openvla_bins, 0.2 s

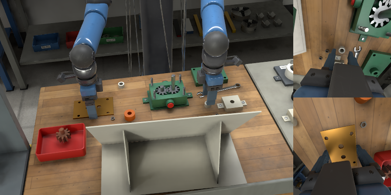R -193 31 1165, 4 72 69, 11 69 -72, 88. L 217 -3 1127, 4 72 70, -13 -69 71, 40. Base. Camera 839, -4 -72 -70

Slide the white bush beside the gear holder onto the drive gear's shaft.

128 128 128 128 128 128 211 129 135 134 128 129 129 109 128 128 128
